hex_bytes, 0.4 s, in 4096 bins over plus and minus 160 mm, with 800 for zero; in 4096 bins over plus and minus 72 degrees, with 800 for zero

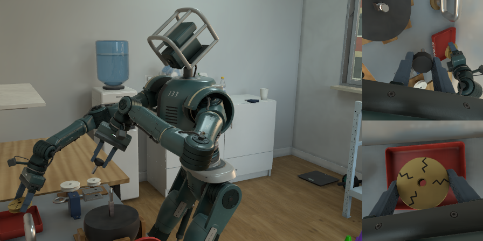R -569 595 1220, -38 88 -28, -60 0 80, 79. L -267 411 1162, -50 87 -7, -87 -50 -1, 32. Base. Camera 679, 0 23 97, 100 -1 0

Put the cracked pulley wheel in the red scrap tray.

7F07FA81980080080068B800800800800800800D04800800800
